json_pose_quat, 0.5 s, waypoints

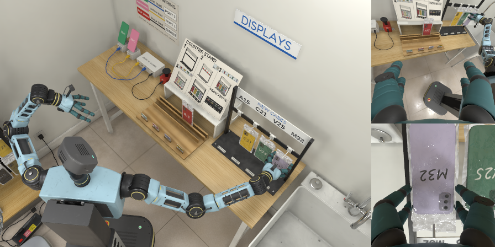R 306 -901 210, 75 -61 -26, 63 77 0, 81, tips 19 -48 131, 19 49 131, -19 49 131, -19 -48 131. L 383 52 426, 22 -71 -67, -85 -48 23, 112, tips 19 66 131, 19 -66 131, -19 -66 131, -19 66 131. Base. Camera -443 -476 1587, 56 4 -83, 9 -100 1
{"right": {"position": [0.306, -0.901, 0.210], "rotation": [0.574, 0.266, 0.746, -0.205], "gripper": 0.081, "thumb": [0.019, -0.048, 0.131], "index": [0.019, 0.049, 0.131], "middle": [-0.019, 0.049, 0.131], "ring": [-0.019, -0.048, 0.131]}, "left": {"position": [0.383, 0.052, 0.426], "rotation": [0.288, 0.811, -0.422, 0.284], "gripper": 0.112, "thumb": [0.019, 0.066, 0.131], "index": [0.019, -0.066, 0.131], "middle": [-0.019, -0.066, 0.131], "ring": [-0.019, 0.066, 0.131]}, "base": [0.000, 0.000, 0.000]}

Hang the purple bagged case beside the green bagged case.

{"right": {"position": [0.313, -0.906, 0.208], "rotation": [0.574, 0.267, 0.747, -0.206], "gripper": 0.085, "thumb": [0.019, -0.051, 0.131], "index": [0.019, 0.052, 0.131], "middle": [-0.019, 0.052, 0.131], "ring": [-0.019, -0.051, 0.131]}, "left": {"position": [0.383, 0.053, 0.426]}}
